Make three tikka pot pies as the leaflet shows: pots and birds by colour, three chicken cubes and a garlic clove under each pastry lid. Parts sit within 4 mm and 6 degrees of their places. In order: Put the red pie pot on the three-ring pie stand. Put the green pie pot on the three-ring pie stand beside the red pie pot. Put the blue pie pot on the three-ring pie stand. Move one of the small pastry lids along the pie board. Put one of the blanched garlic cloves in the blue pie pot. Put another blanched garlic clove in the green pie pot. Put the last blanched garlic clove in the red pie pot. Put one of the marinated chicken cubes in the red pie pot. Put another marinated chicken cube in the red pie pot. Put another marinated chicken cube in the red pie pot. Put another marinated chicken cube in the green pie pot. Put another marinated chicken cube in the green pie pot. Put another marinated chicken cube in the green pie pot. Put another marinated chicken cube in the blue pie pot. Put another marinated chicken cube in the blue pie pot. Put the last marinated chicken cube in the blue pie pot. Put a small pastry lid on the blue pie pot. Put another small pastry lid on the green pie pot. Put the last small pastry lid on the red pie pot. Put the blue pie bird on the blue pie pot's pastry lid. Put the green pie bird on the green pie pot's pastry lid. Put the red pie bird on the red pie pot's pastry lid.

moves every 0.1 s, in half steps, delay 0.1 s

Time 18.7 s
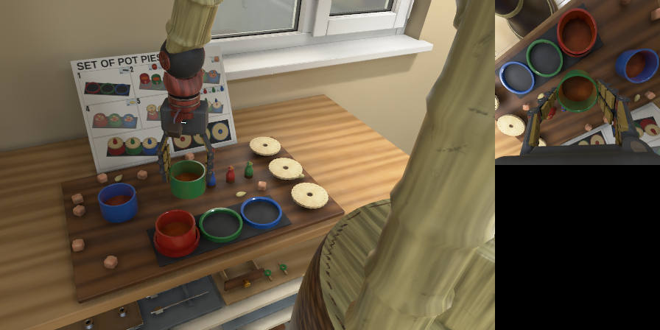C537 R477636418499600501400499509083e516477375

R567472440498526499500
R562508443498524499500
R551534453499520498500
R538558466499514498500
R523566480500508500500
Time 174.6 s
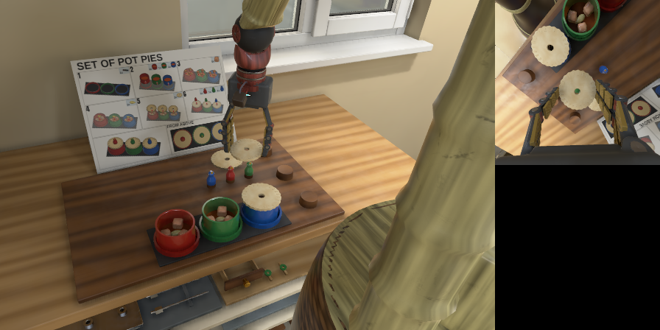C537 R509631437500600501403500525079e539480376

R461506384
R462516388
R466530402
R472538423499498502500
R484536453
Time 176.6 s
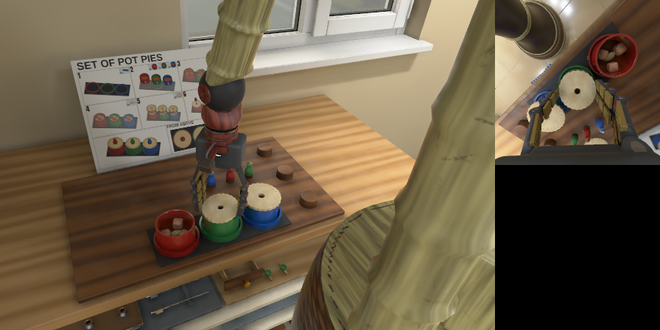C537 R496645402500600500403500524079e527482364

hold
hold
hold
hold
hold
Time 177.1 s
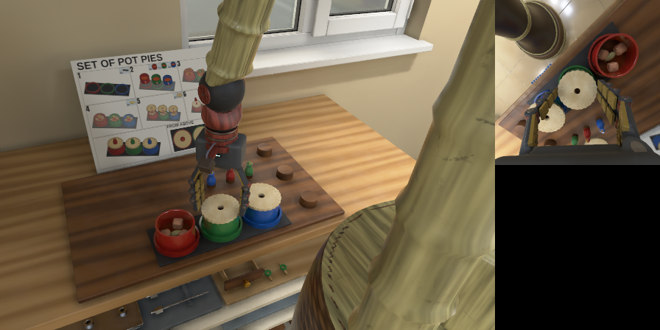C537 R496645402500600500403500524091e527482365

hold
hold
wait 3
R504482499
R502466499500500500507
R502448506
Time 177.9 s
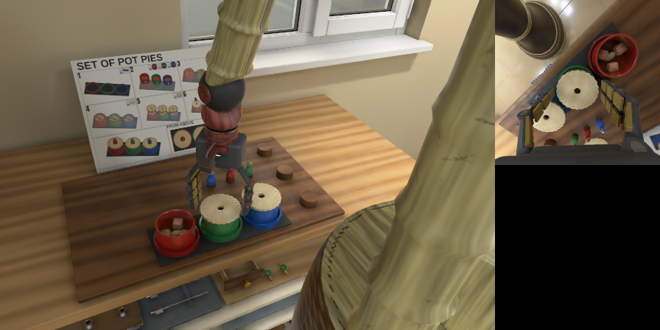C537 R496644402500600500403500524101e528481364

R505440515
R505444544
R504454574
R504468597
R504478610
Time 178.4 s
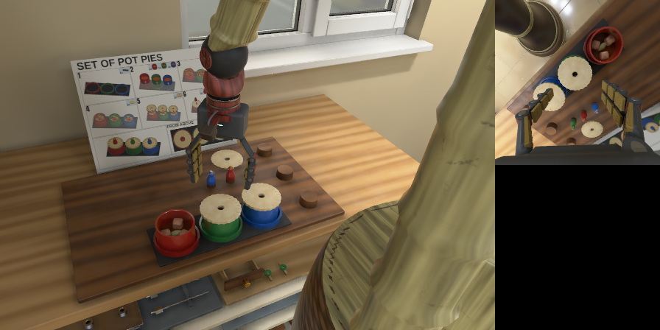C537 R496631411500600500403500524107e532475364

R505490611
R505498611
R504510610
R505522611
R505536611
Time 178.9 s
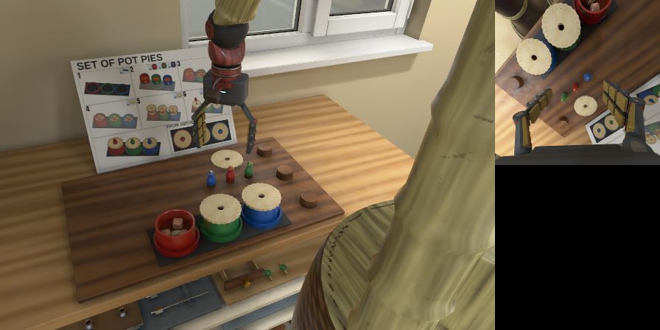C537 R496630441500600499403500524108e532483379

R503546608
R504560589
R503570566
R502572535
R502564512
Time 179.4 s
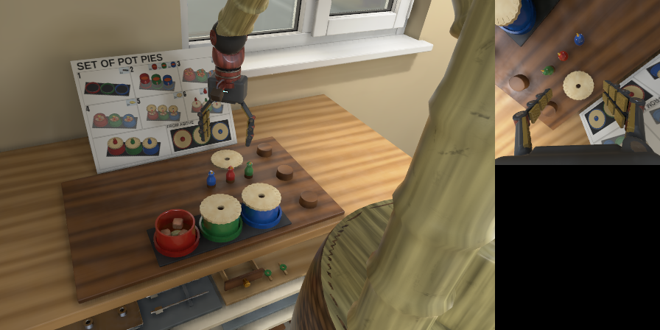C537 R496644467500600498403501524108e531504396

R502548499
R503530495
R501512496
hold
R502496499
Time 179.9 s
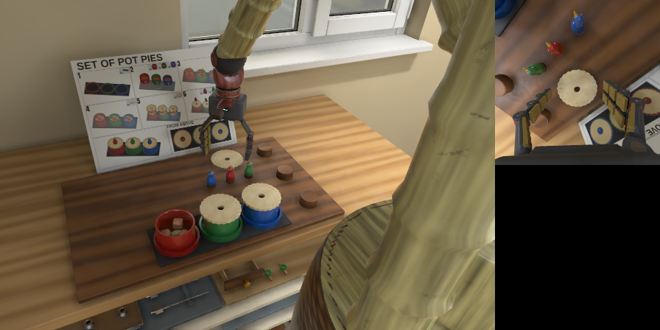C537 R496656468500600500403500524108e530513399

hold
hold
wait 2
R504502499
R506510498
R506512498
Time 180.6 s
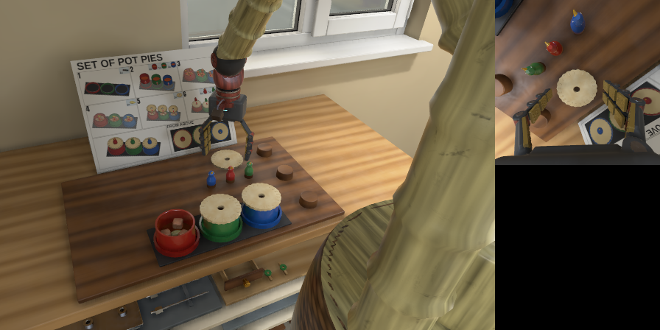C537 R497657469500600500403500524108e530513400

R504510499
R502506499
hold
hold
R503496497500502500470
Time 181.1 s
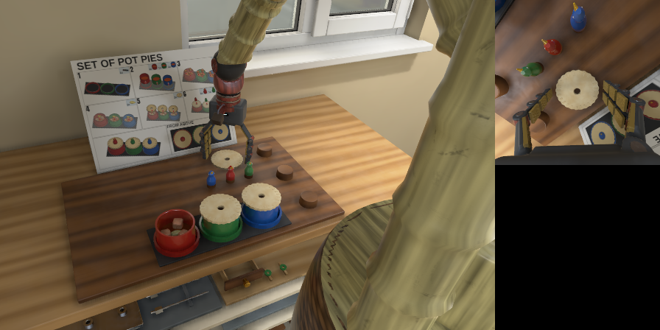C537 R497660469500600500403500524108e529516400

hold
hold
hold
hold
hold
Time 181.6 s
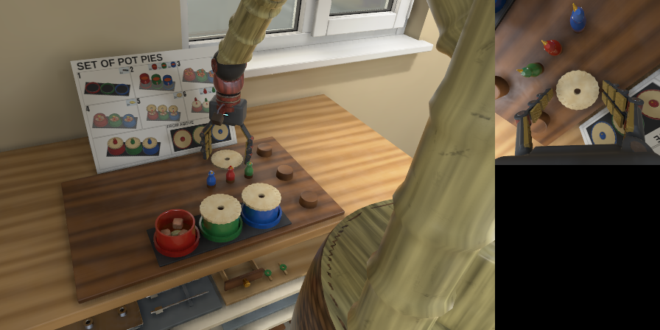C537 R497660469500600500403500525103e529516400

hold
hold
R502498499
hold
hold
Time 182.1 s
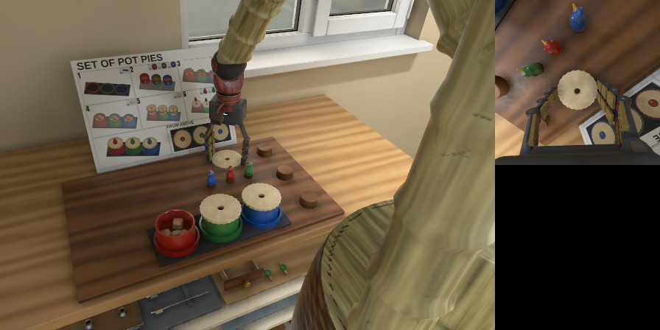C537 R497659469500600500403500525083e529516400

hold
R503500497
hold
hold
R503486497
R505468494
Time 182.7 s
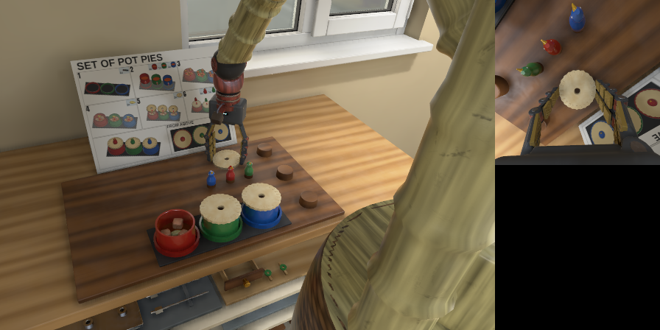C537 R497659469500600500403500525079e529516400

R502438491
R496418478
R485408452
R477410423e493430450
R470412402e494428433
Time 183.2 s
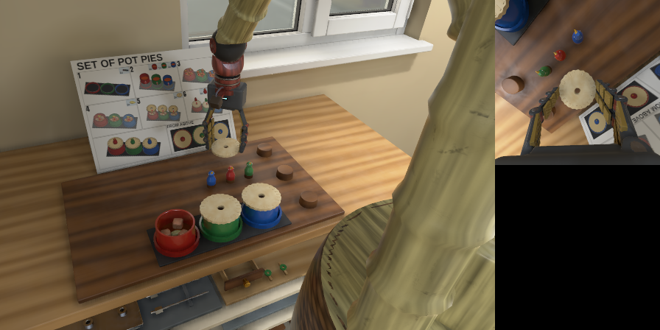C537 R495644464500600500403500525079e530502394

R468416393
R466428389
R468448388
R468472388
R466488389
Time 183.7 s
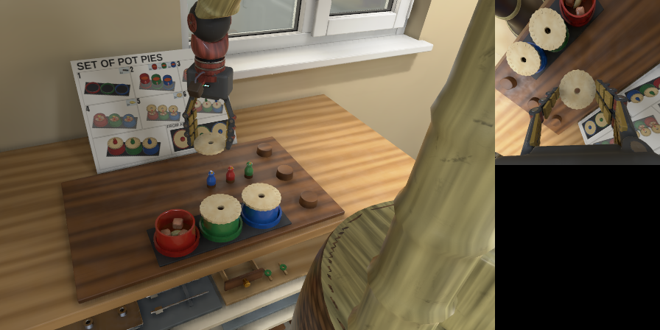C537 R487625436500600501403500525079e529481374

R466498387
R464504388498498501500
R466522387
R467540391
R473558406
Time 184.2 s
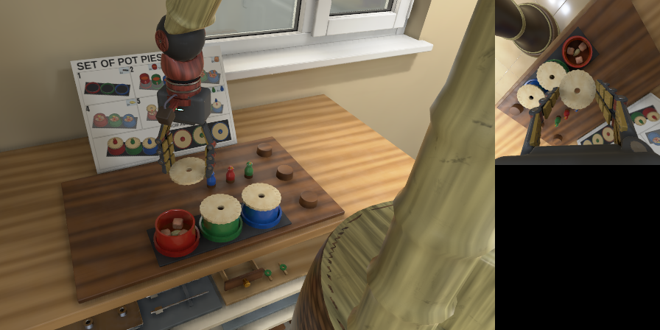C537 R477626407501600501403500524079e524475359

R477564425
R488552453
R496532480
R501512496
R503502497499500502500
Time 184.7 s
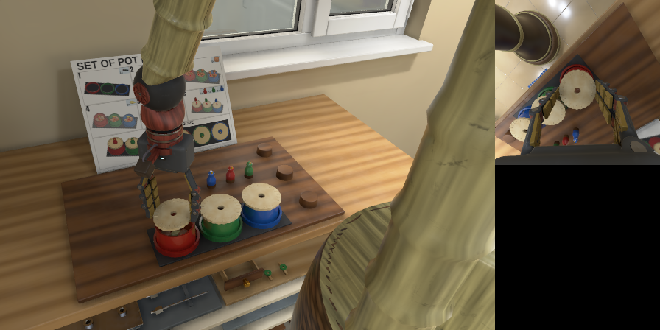C537 R472640390501600501403501524079e516482355

hold
hold
hold
hold
hold
hold
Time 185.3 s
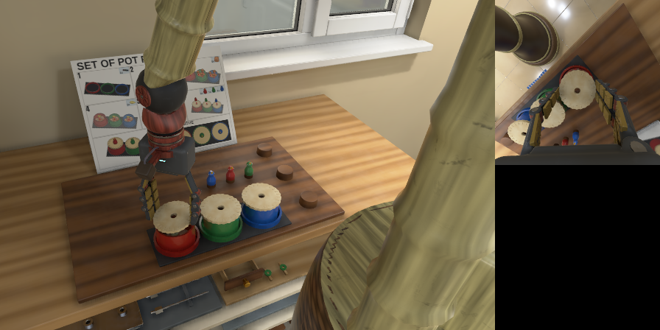C537 R472641390500600500403500524079e516482355

R504502501
R505506503
R505514503
R502516501
R503514497
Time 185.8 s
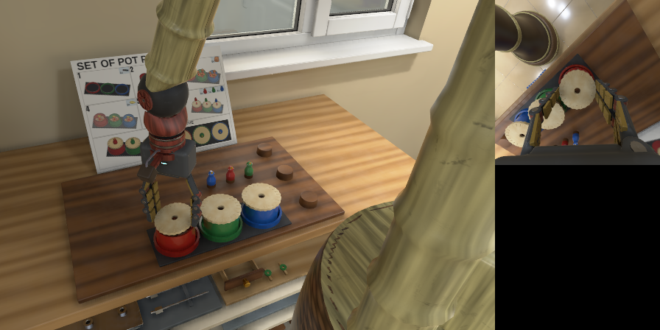C537 R473644391500600500403500524079e516484356

R501504498501500502523
hold
hold
hold
hold
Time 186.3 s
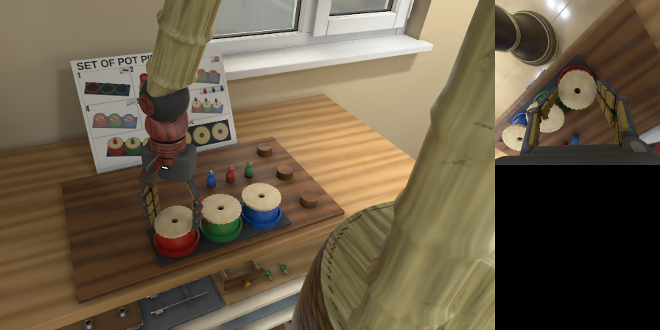C537 R473645390500600500403500524087e515485357

hold
hold
hold
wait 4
R504484499
R504468499500500500460
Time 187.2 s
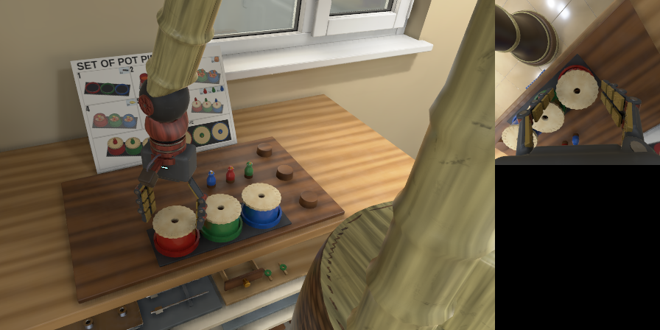C537 R473645391500600500403500524102e515485357

R504458507500500500460
R510458518500500500460
R518466545
R526476572
R532486593499502498460
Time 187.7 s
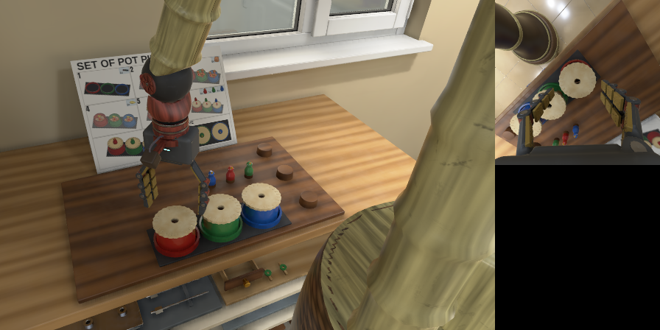C537 R474637395499600500403499524099e519480357

R536494604501502498460
R539502607502500499460
R539506607502500499466
R539518601
R534526592
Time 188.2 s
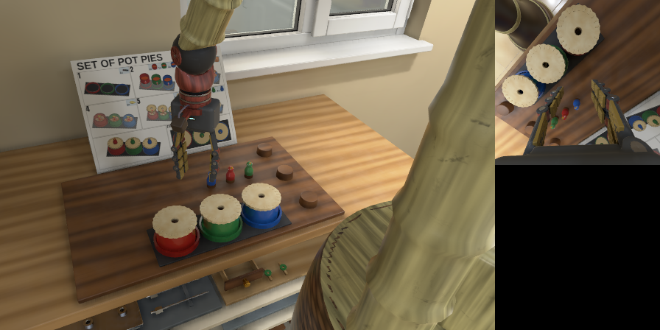C537 R483636423500600499403500525060e524484371

R525528568
R515522543
R510512518
hold
hold
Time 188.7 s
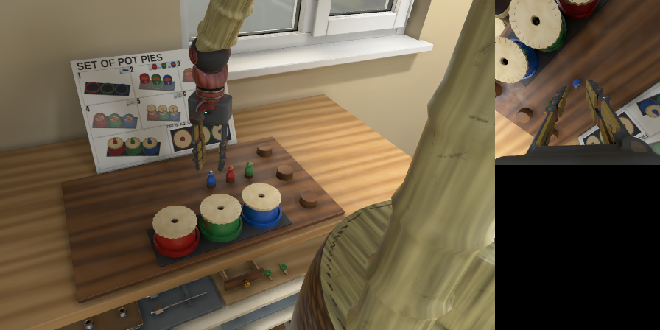C537 R488643439500600499403500525041e526493382

hold
hold
hold
hold
hold
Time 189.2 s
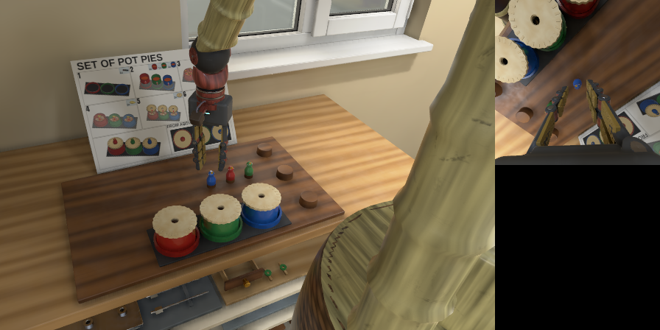C537 R488643439500600500403500525041e526493382

hold
hold
R501506498
R501518498500498500500
R503526497
R502528499
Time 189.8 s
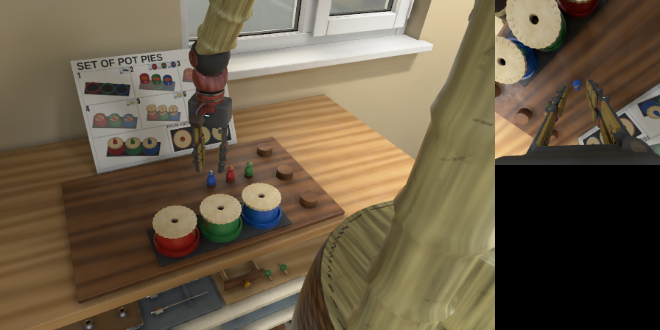C537 R488645439500600500403500524041e525495382

R504530499
R502528499
R504522499
R503516497501500502480
R502508499
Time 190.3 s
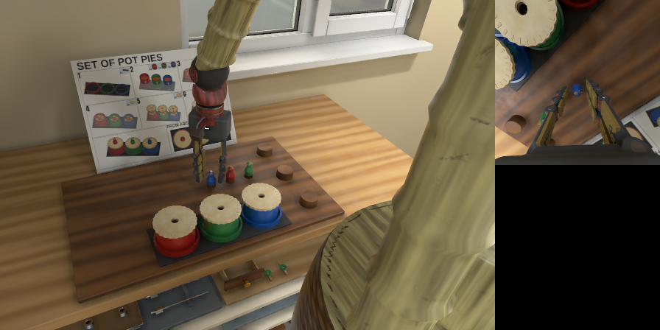C537 R488653439501600500403501524041e523500385

R502504499
hold
hold
R503496497
R503496497
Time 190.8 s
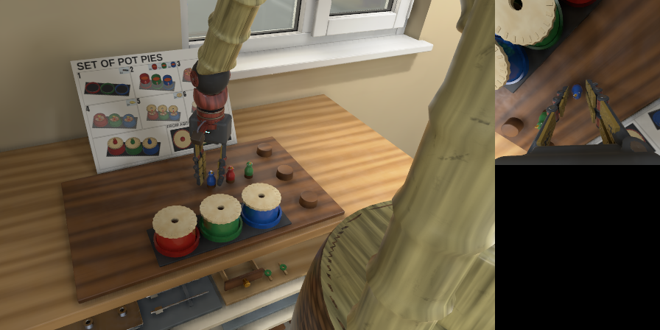C537 R488655439500600500403500524034e523502385

hold
hold
R502482499
R503466497
R506442494
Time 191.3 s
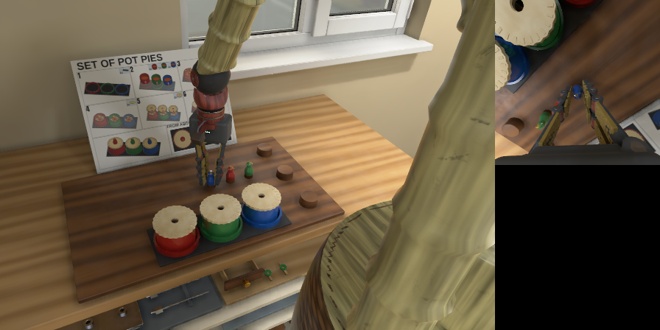C537 R488654439500600500403500524024e524501385

R517426487
R536416473
R555418454
R571430439
R582444431
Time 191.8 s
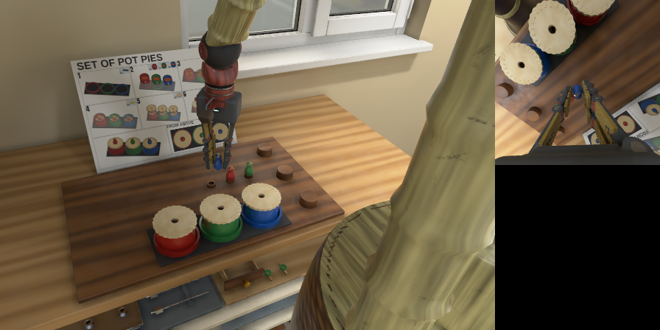C537 R494636433499600501403499524024e531484377

R589472427
R584492431e541474469
R572518441e526498484
R555532454e514512498
R534534473
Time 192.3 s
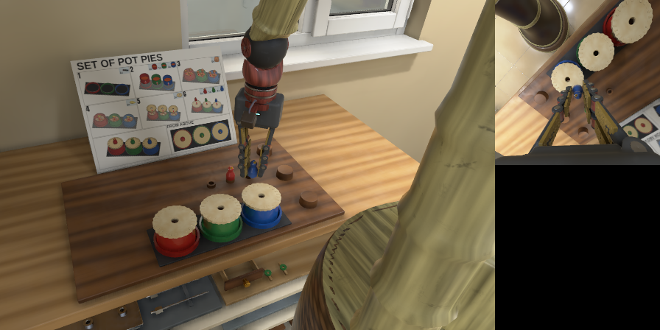C537 R515631416499600501403499524024e543473366

R515524487
R505510496
hold
R503496497500502500500
hold
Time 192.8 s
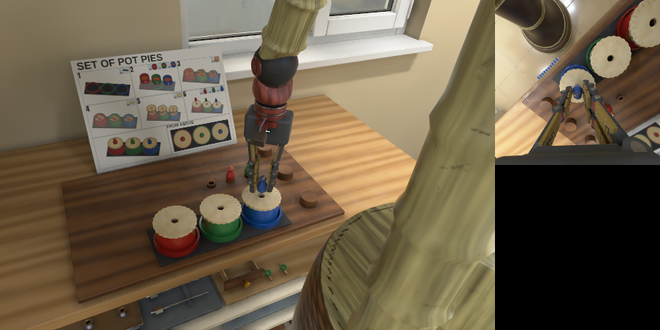C537 R519637413500600500403500524024e543475367

R504498499500500500500
R502498499
hold
hold
hold
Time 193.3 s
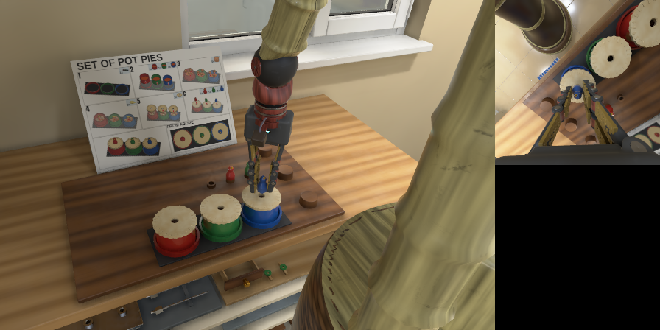C537 R519637413500600500403500525024e543476367

R502500501
R501506504
R501512502
R502514499
R504514499
R504512499
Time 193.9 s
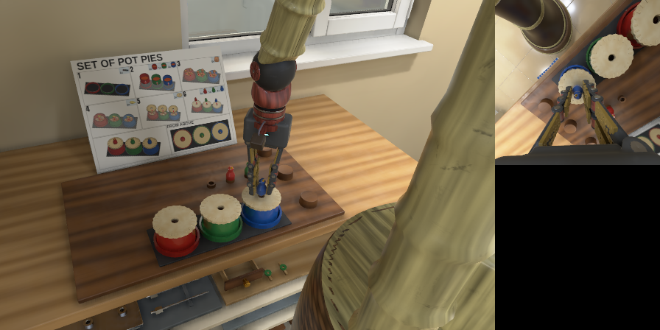C537 R519639413500600500403500525024e542478369

R502506499
R502500499
hold
R503498497
hold
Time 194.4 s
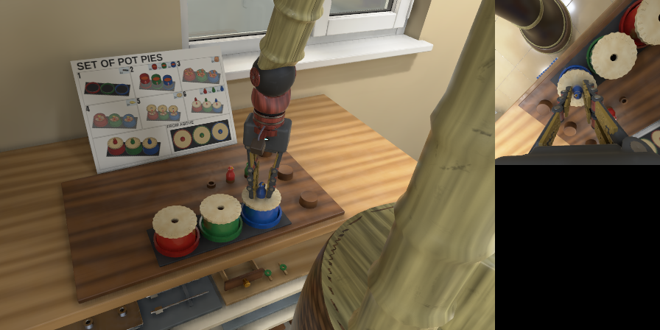C537 R519642413500600500403500525024e542479370

hold
R502496499500500500513
hold
hold
hold
hold
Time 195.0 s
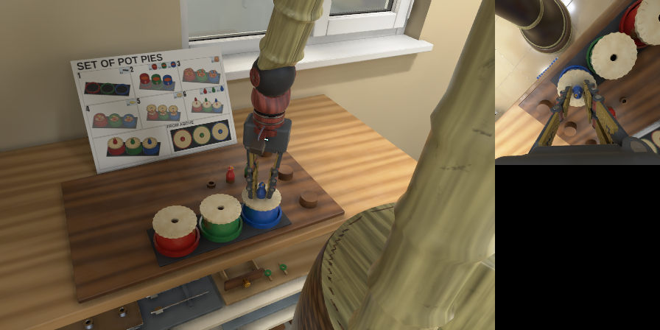C537 R519642413500600500403500525030e541479370

hold
hold
hold
R502482499
R504462499
R504438499
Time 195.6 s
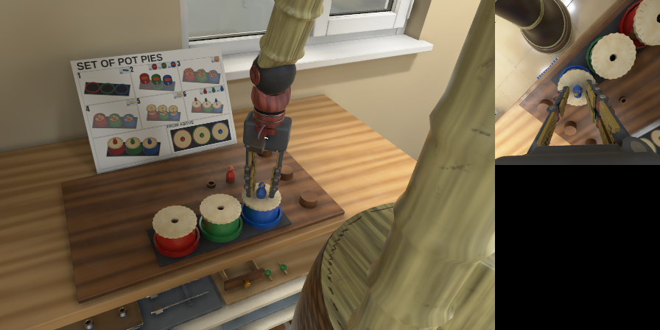C537 R519640414500600500403500525037e542479369

R503428497500500500504
R501436504
R500454513500502500500
R495480539498506501500
R492498569498510501500
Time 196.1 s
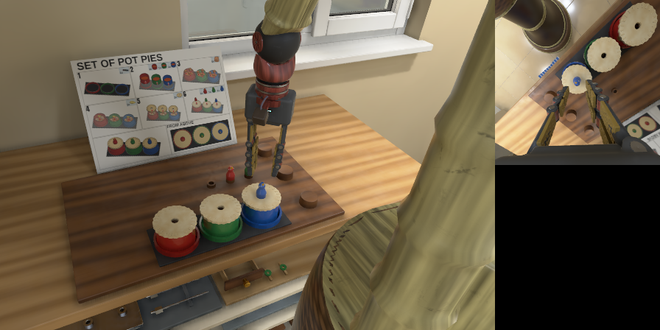C537 R519625415500600501403500526040e545469362

R489526593500512500500
R485546609500514500500
R485562609500514500500
R485564603502514499500
R490552572504510501500
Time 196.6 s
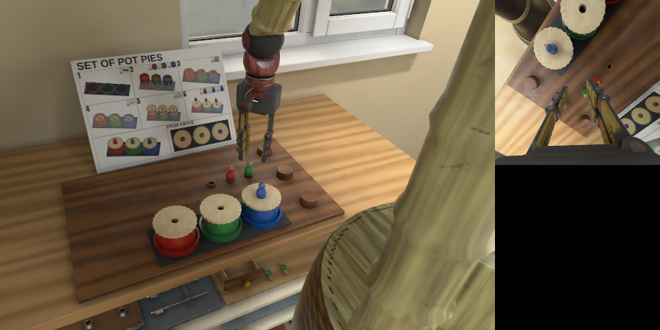C537 R514636442500600498407501537041e541482380

R495530545504508501500
R499510519
hold
hold
hold
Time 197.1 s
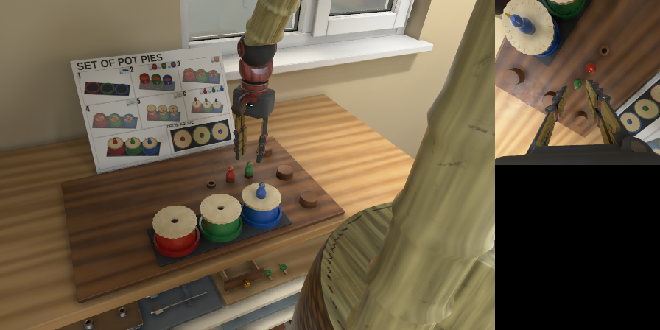C537 R513643450500600500409501541041e539492388

hold
hold
hold
hold
hold
hold
